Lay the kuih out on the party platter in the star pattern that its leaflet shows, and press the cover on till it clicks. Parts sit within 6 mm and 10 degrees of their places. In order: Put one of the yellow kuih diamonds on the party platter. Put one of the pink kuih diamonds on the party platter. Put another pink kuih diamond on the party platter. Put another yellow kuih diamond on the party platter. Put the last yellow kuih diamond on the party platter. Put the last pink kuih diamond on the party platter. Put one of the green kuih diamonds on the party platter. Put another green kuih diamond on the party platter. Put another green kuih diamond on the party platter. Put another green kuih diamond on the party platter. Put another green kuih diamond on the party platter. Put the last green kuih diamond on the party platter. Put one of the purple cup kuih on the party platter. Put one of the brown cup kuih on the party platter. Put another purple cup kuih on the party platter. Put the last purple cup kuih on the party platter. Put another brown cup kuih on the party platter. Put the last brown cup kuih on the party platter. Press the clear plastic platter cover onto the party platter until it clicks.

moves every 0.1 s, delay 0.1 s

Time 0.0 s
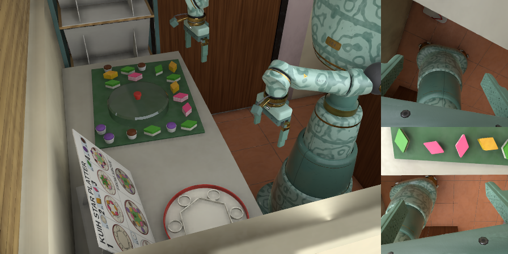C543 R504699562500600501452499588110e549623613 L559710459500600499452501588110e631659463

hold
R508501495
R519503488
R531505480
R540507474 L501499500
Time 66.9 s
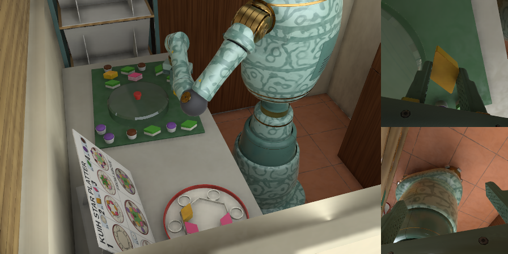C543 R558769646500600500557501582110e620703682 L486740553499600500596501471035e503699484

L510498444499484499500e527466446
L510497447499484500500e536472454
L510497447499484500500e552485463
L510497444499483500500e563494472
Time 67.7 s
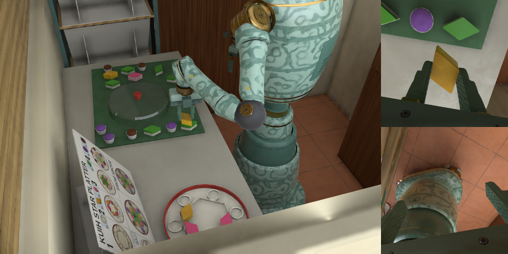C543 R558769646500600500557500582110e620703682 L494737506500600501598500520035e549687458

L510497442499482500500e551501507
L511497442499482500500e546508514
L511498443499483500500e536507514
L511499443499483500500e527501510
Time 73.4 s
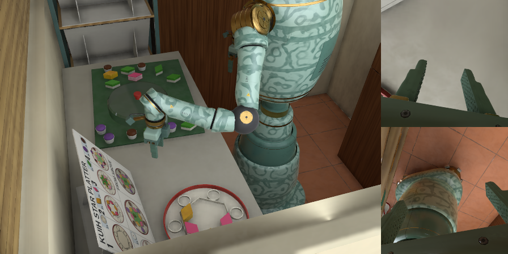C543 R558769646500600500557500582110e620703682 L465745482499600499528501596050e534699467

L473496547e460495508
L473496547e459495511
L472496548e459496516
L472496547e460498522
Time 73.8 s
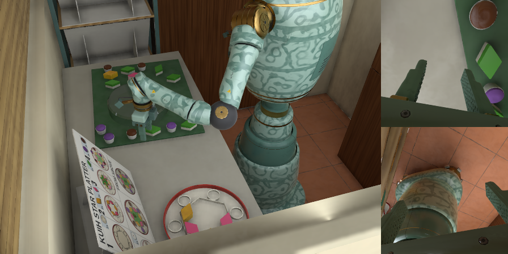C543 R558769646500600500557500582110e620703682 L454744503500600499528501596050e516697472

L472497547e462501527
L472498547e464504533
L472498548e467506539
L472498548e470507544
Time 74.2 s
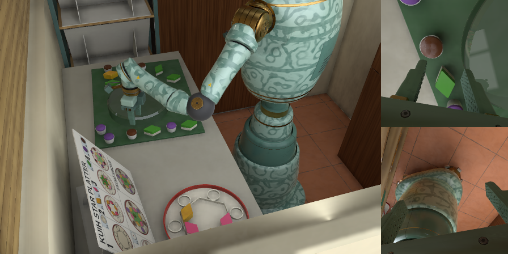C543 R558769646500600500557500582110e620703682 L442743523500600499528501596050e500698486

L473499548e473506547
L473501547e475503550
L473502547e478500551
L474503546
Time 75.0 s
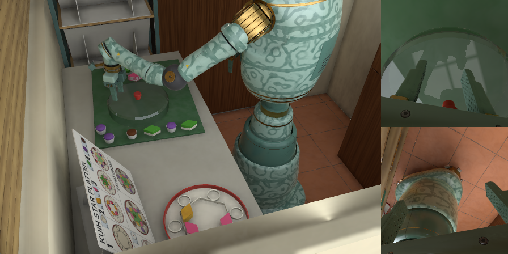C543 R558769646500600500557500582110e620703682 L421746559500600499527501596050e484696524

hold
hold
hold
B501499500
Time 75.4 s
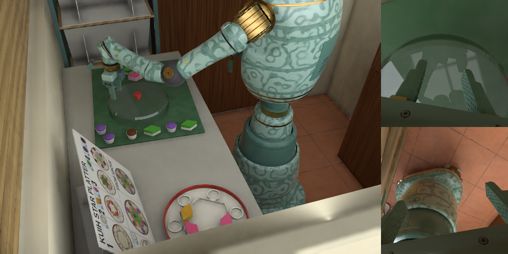C543 R558769646500600500557500582110e620703682 L420746560499600500527501596050e484696524

B504497500
B508494500
B511492500
B515489500
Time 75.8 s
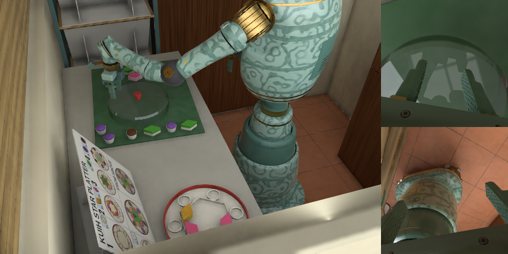C543 R557769649500600500557500582110e618703686 L420746563499600500527500596050e483696528

B518486500
L500500501 B521484500
B524482500
B527480500
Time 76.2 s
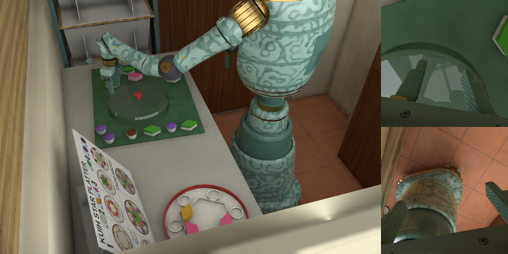C543 R554769659500600500557500582110e615703697 L416746573499600500527501596050e479696539

B528479500
B528478500
B529478500
B529478500
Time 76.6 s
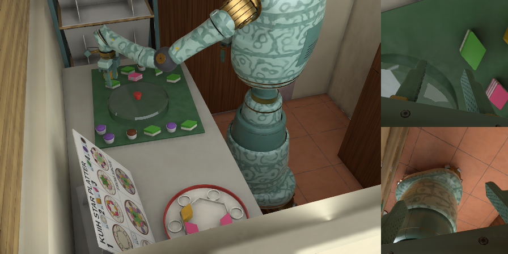C543 R548769675500600500557500582110e610703711 L411746589499600500527501596050e474696553

B528479500
B527480500
B525481500
B522483501
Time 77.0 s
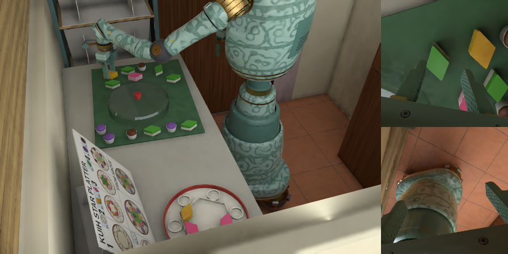C543 R544769689500600500557500582110e606703725 L406746603499600500527501596050e470696567

B519485501
B516488500
B513491500
B509493500
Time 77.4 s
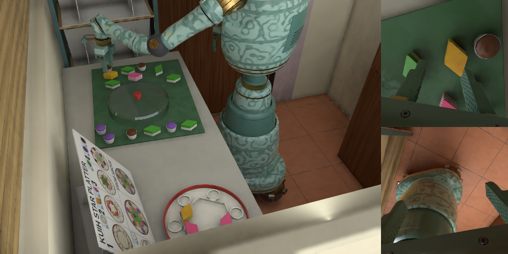C543 R541769697500600500557501582110e603703734 L404746611499600499527501596050e467696576

B505496500
hold
hold
hold
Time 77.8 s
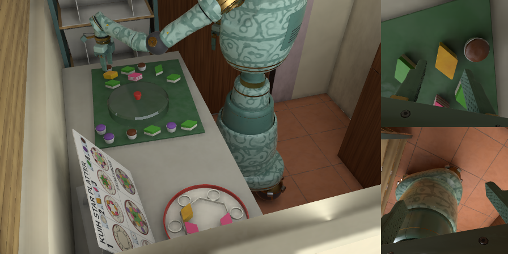C543 R540769699500600500557500582110e602703735 L403746613499600500527501596050e466696577

hold
hold
L502507501500499500500
L504515502500498500500
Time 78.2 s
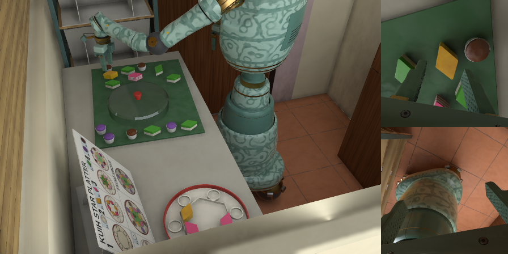C543 R540769699500600500557500582110e602703735 L403747613499600500527501596050e467696577

L505520503500498500500
L503520502
L502516501
L501511500
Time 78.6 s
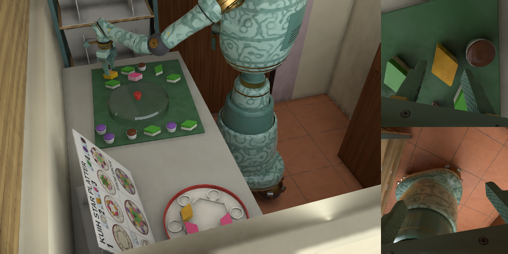C543 R540769699500600500557500582110e602703735 L405755614500600499525501597050e468698579

hold
L501501500
hold
hold
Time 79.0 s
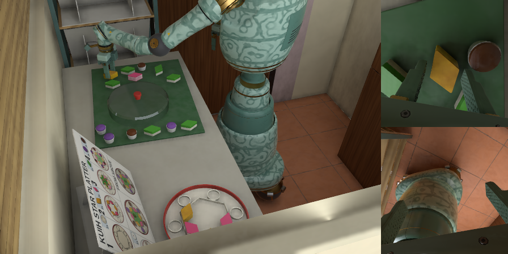C543 R540769699500600500557500582110e602703735 L405757614499600499525501597050e468698579

L500499500500499500482
hold
L500500500
hold
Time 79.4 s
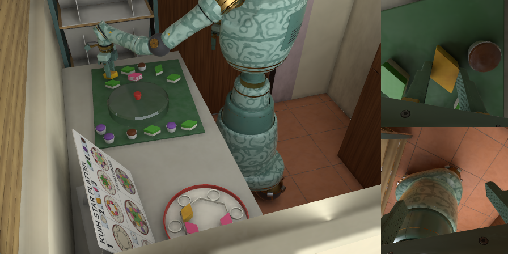C543 R540769699500600500557500582110e602703735 L405757614499600499524501597035e468698579

L500498500
L500487500500500500496
L501475499
L504469493500498500500
L509470486500494500500
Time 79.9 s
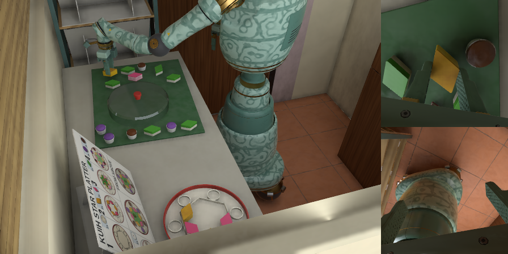C543 R540769699500600500557500582110e602703735 L405750614499600500524501597035e468698576

L518474473500490500500
L526479462500488499500
L529484455500487498500
L530488454500486498500
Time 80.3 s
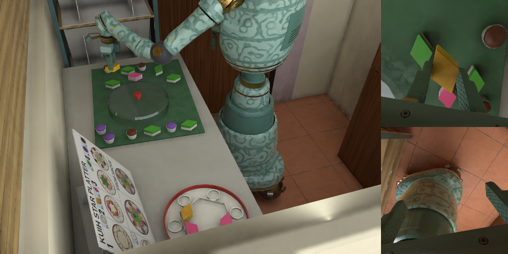C543 R540769699500600500557501582110e602703735 L413739601498600500509500600035e474700558

L531492453500484498500
L532494453500484498500e525488447
L532496453500484499500e530488451
L532498453499483499500e533488456
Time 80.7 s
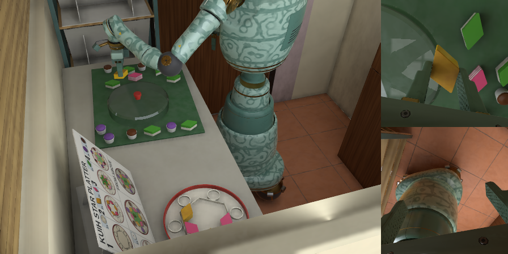C543 R540769699500600500557501582110e602703735 L426736581499600500486500599035e485696535

L532499453499483499500e536489461
L531500453500483499500e540493468
L531501453500483499500e543498475
L532501453499482499500e545501481
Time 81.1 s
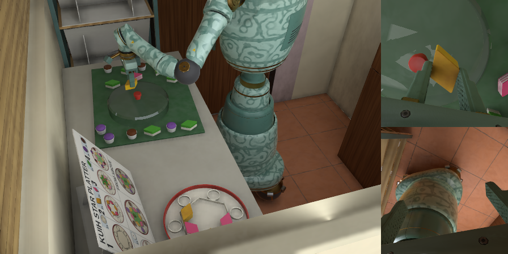C543 R540769699500600500557501582110e602703735 L441736559499600501459499591035e503694520

L532500453499482499500e546502486
L532500452499482499500e546502490
L532501452499481499500e545502494
L532501453499481499500e543501497
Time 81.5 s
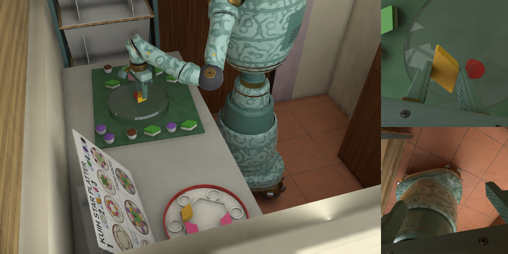C543 R540769699500600500557500582110e602703735 L455736539499600501436499577035e523695516

L532501453499482499500e541501500
L532501453499482500500e539501502
L532501453499482500500e535500504
L532502453499482499500e531500506
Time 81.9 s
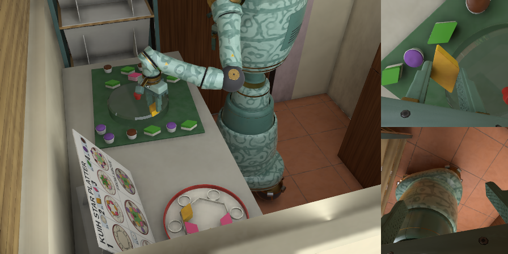C543 R540769699500600500557500582110e602703735 L466737521499600500420499560035e540696517

L532503453500481499500e527501507
L532503453500482500500e524501507
L532503453499483500500e520500506
L533504453499483499500e515501506
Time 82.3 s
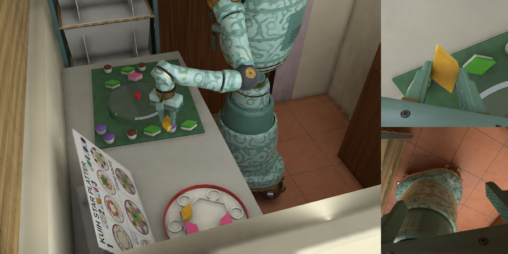C543 R540769699500600500557500582110e602703735 L479738501499600501407499537035e550696519

L533505454499483499500e511501505
L532505454499483500500e507501503
L532506454499484500500e503500501
L532507453499484500500e499499499
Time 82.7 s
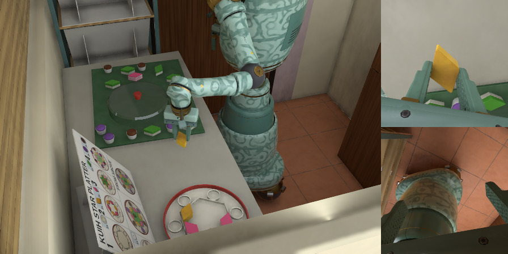C543 R540769699500600500557500582110e602703735 L493740481499600501401499513035e553696521

L531508454499485500500e495498497
L531510455499485500500e492497494
L530513456499486500500e489495492
L528515460499488500500
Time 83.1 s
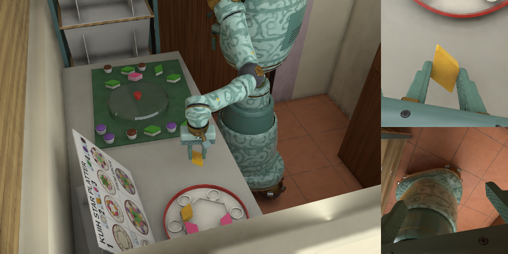C543 R540769699500600500557500582110e602703735 L507745459499600501401499488035e549695518

L520515471499491499500
L512514483498494499500
L506508493
L503503498499499500500
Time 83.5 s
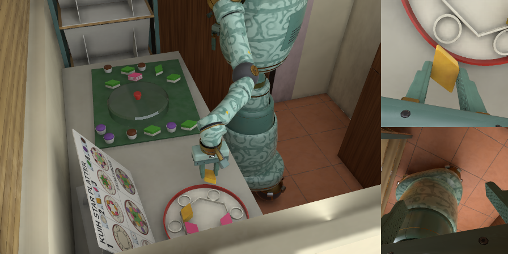C543 R540769699500600500557500582110e602703735 L513750451500600500402500479035e546693516

hold
L500500500
hold
B496504500
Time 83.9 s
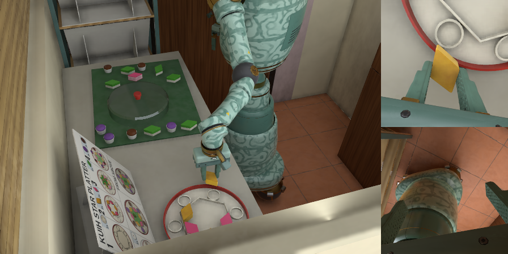C543 R540769699500600500557500582110e602703735 L513750451500600500402500479035e546693516

B489510500
B482515500
B477520500
L501500499 B475523500
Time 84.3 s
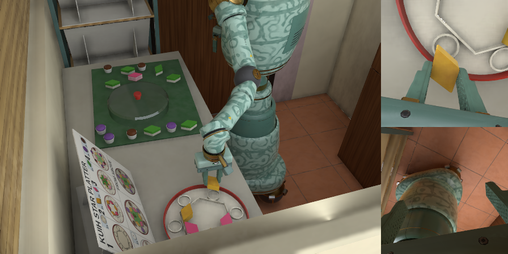C543 R543769688500600500557501582110e604703726 L516750440499600500402499479035e548693507

B475522500
B477520500
B482516500
B490509500
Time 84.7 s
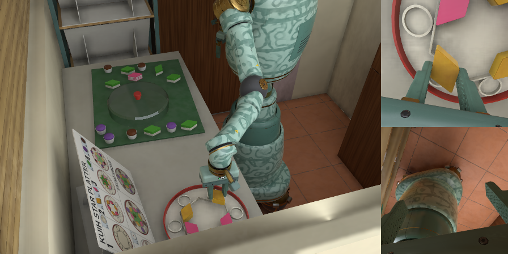C543 R546769677500600500557500582110e607703714 L518751429499600500402499479035e551693494

hold
hold
hold
hold
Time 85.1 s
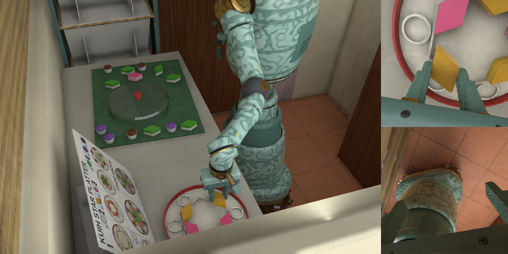C543 R546769677500600500557500582110e608703713 L518750428500600500402500479035e551693493

hold
hold
hold
hold
